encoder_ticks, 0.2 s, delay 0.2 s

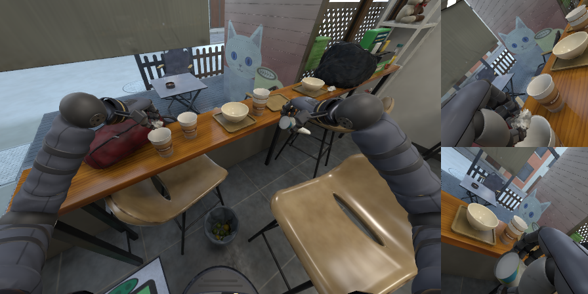R joints 48 52 -27 124 45 -79 35, 562 -237 1188, 37 7 -93, 91 18 38, 49, tips 16 13 124, 21 75 125, 4 78 125, -12 74 122, -28 74 109. L joints 43 45 -19 123 43 -84 28, 564 235 1185, 35 -7 -93, -91 20 -36, 9, tips 14 -30 125, 21 -58 126, 3 -50 127, -13 -47 122, -27 -49 109. Torso joints 779. Base. Head 0 45. Camera 132 -1 1493, 71 0 -71, 0 -100 0
2590,2641,1746,3458,2555,1154,2448,49,16,13,124,21,75,125,4,78,125,-12,74,122,-28,74,109,2543,2558,1835,3444,2539,1093,2366,9,14,-30,125,21,-58,126,3,-50,127,-13,-47,122,-27,-49,109,779,0,0,2048,2049,2560

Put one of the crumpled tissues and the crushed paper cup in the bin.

2511,2658,1741,3499,2513,1181,2477,34,16,20,124,21,71,125,4,76,125,-12,73,122,-28,73,109,2531,2543,1811,3480,2521,1076,2387,0,15,-38,123,21,-53,124,4,-45,124,-13,-47,122,-27,-50,109,779,0,0,2048,2049,2559
